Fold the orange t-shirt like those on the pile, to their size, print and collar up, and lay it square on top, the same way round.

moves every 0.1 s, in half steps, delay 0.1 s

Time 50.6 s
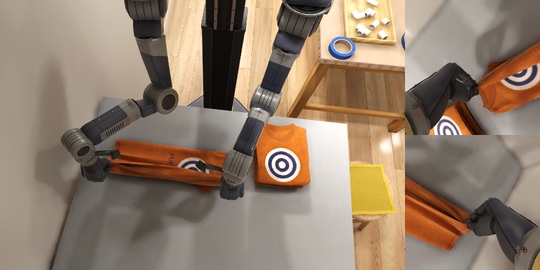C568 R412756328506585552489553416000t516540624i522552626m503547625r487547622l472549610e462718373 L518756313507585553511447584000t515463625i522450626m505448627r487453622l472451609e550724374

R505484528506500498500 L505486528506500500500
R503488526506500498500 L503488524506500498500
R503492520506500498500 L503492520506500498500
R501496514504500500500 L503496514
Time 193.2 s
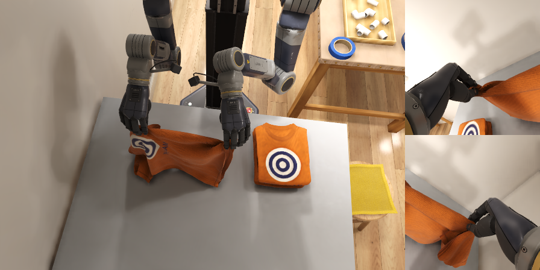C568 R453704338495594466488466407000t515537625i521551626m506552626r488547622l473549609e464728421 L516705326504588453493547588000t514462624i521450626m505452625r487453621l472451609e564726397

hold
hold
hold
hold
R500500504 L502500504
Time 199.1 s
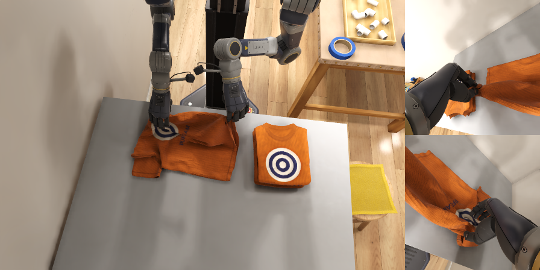C568 R463757374501600508487508401043t515518624i521576626m504576625r487577621l473579609e458719472 L521736363504598483479517596000t514462624i521450626m505452625r487453621l472451609e574728430

R502496500
R500496502
R500496502
R500496502
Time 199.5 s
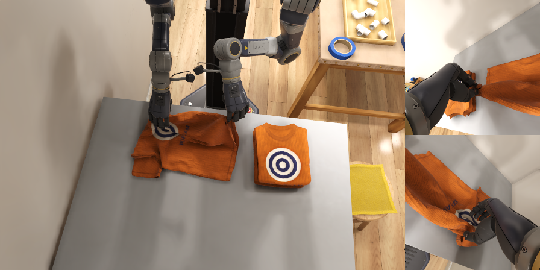C568 R463757374501600508487508401043t515518624i521576626m504576625r487577621l473579609e458719472 L521736363504598483479517596000t514462624i521450626m505452625r487453621l472451609e574728430

hold
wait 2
R502498500t500499500i500501500m500501500r500501500l500501500
R502496498500498500500
R500492496500494500500
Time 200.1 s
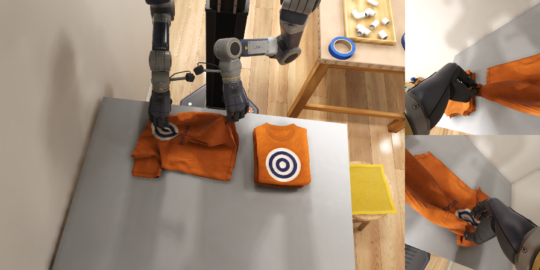C568 R463756374501600508487508401044t515517624i521577626m504577625r487577621l472579609e458719471 L521736363504598483479517596000t514462624i521450626m505452625r487453621l472451609e574728430

R500490494500492500500
R500486492500490500500
R500482490498488498500
R501478488498488498500
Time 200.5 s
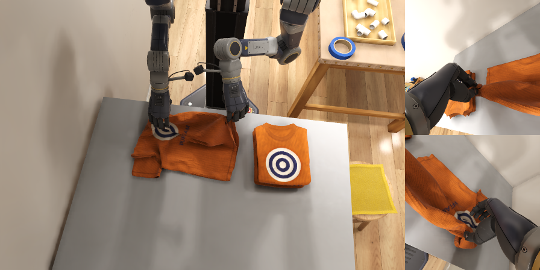C568 R463754372501600508494508401045t515517624i521577626m504577625r487577621l472580609e458721468 L521736363504598483479517596000t514462624i521450626m505452625r487453621l472451609e574728430

R499476486500486500500
R501476484500482500500
R503474480500480500500
R501476478500480500500
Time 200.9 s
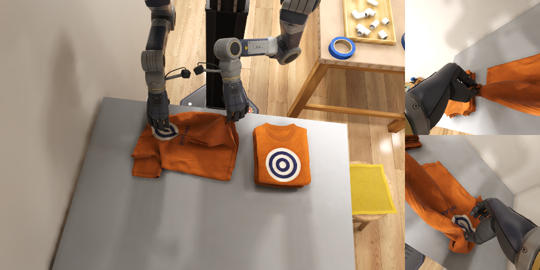C568 R463749369501600508506508400045t515517624i521577626m504577625r487577621l472580609e459724461 L521736363504598483479517596000t514462624i521450626m505452625r487453621l472451609e574728430

R501482476500478498500
R505490474498476498500
R507494472498474500500
R513498469498474500500
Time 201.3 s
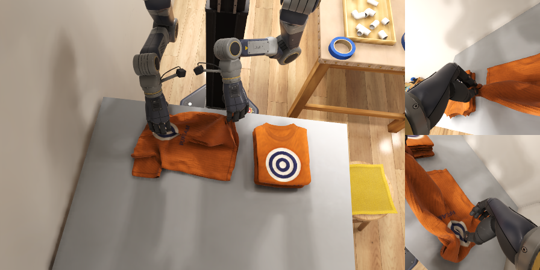C568 R463745363500600507524507403045t515517624i521577626m504577625r487577621l472580609e462728450 L521736363504598483479517596000t514462624i521450626m505452625r487453621l472451609e574728430

R522500465498474498500
R528500465500472500500
R532500465500470500500
R536502464498470498500
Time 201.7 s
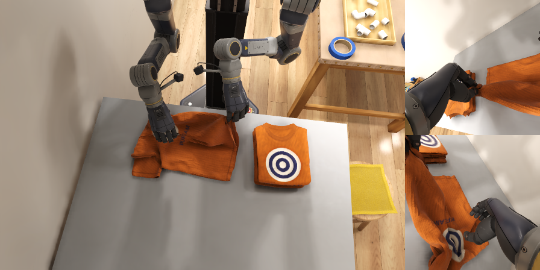C568 R468745354499600507544507411045t515517624i521577626m504577625r487577621l472580609e463729438 L521736363504598483479517596000t514462624i521450626m505452625r487453621l472451609e574728430

R540502464498470498500
R544500466498470500500
R546500466498470498500
R546502466498468498500
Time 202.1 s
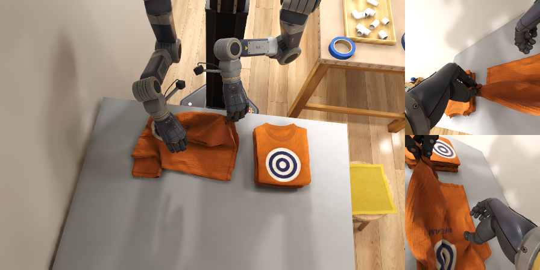C568 R477746346498600506564505423045t515517624i521577626m504577625r487577621l472580609e465729427 L521736363504598483479517596000t514462624i521450626m505452625r487453621l472451609e574728430

R546502466498468498500
R545502468498468498500
R543502472498468500500
R541504474498468498500
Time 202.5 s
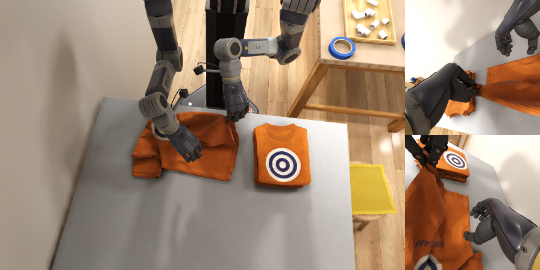C568 R487747338498600504581504442045t515517624i521577626m504577625r487577621l472580609e467727416 L521736363504598483479517596000t514462624i521450626m505452625r487453621l472451609e574728430

R539504476498470498500
R539508478498470498500
R541512478498470498500
R541518478498470500500
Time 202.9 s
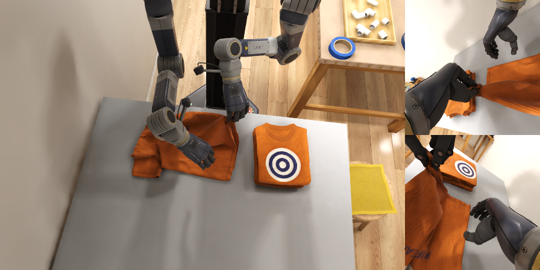C568 R496749332498600503593503463045t515517624i521577626m504577625r487577621l472580609e469724406 L521736363504598483479517596000t514462624i521450626m505452625r487453621l472451609e574728430

R543522478498470498500
R543526480498472498500
R541530482498474498500
R535530486498474498500
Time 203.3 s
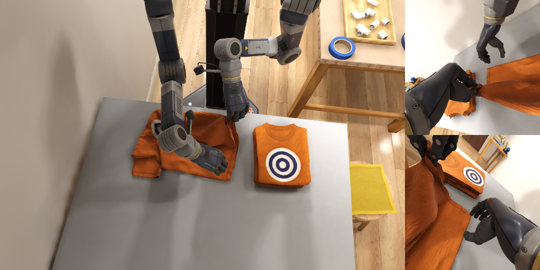C568 R506754327499600502599502485045t515517624i521577626m504577625r487577621l472580609e471720398 L521736363504598483479517596000t514462624i521450626m505452625r487453621l472451609e574728430

R529530487498474500500
R522528491498476500500
R518526493498478498500
R512526495498480498500
